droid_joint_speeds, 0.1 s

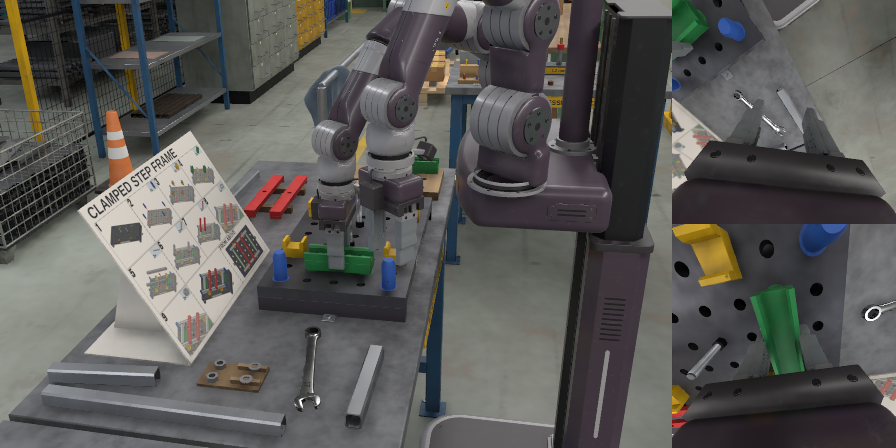R joints -52 49 16 75 0 40 52, 353 192 56, 0 0 -100, 1 100 0, 42. L joints 48 -3 28 126 0 30 0, 230 379 172, 0 -1 -100, -75 66 0, 55. Torso joints 724. Base. Camera 87 1341 643, 21 -89 -40, -98 -21 -3

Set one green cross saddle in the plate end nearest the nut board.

[0.00, 0.04, 0.01, -0.02, 0.00, -0.03, 0.00, 0.66, 0.00, 0.00, 0.00, 0.00, 0.00, 0.00, 0.00, 0.41, 0.000, 0.000, 0.000, 0.00]
